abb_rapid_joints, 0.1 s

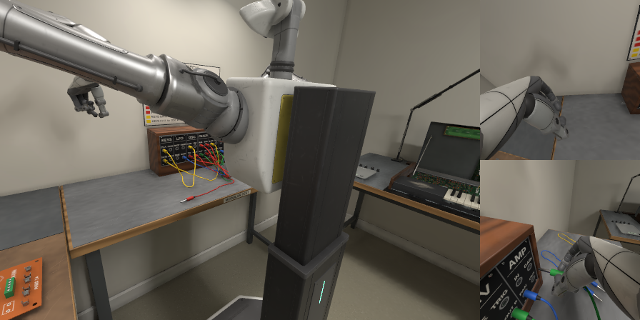R joints 104 54 -118 113 -118 85 6, 595 -291 134, 52 -1 -85, -1 -100 0, 0, tips 18 40 122, 19 63 124, 7 49 67, -11 47 60. L joints 136 108 -122 123 -98 64 -106, 499 375 335, 12 -23 -97, -89 -47 0, 5, tips 17 -35 122, 18 -66 124, 7 -47 80, -11 -43 71. Torso joints 749. Base. Camera -346 495 451, 70 -64 -32, -65 -75 6
T_ROB_R: MoveAbsJ [103.6,54.3,-117.9,112.8,-117.6,84.7,5.5], vmax, fine, tool0;
T_ROB_R: g_MoveTo 0.0;
T_ROB_R: Set_thumb [17.9,39.5,121.9];
T_ROB_R: Set_index [18.8,62.6,123.7];
T_ROB_R: Set_middle [6.8,48.9,67.2];
T_ROB_R: Set_ring [-11.2,47.0,60.3];
T_ROB_L: MoveAbsJ [135.5,108.5,-122.0,123.0,-98.0,64.2,-106.4], vmax, fine, tool0;
T_ROB_L: g_MoveTo 4.9;
T_ROB_L: Set_thumb [17.2,-35.3,122.3];
T_ROB_L: Set_index [18.4,-66.3,123.9];
T_ROB_L: Set_middle [7.0,-46.5,79.9];
T_ROB_L: Set_ring [-10.5,-43.1,71.5];
Set_torso [748.8];
Set_base [0.0,0.0,0.0];

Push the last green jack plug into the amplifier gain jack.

T_ROB_R: MoveAbsJ [103.7,52.7,-118.0,108.8,-114.4,84.2,3.7], vmax, fine, tool0;
T_ROB_R: Set_thumb [18.9,51.8,116.8];
T_ROB_R: Set_index [20.9,51.1,118.1];
T_ROB_R: Set_middle [6.8,48.4,67.0];
T_ROB_R: Set_ring [-11.2,47.0,60.4];
T_ROB_L: MoveAbsJ [135.4,108.5,-122.0,123.0,-98.1,64.1,-106.4], vmax, fine, tool0;
T_ROB_L: g_MoveTo 4.7;
T_ROB_L: Set_thumb [17.0,-35.5,122.2];
T_ROB_L: Set_index [18.3,-65.9,123.8];
T_ROB_L: Set_middle [7.0,-46.7,79.9];
T_ROB_L: Set_ring [-10.6,-43.2,71.2];
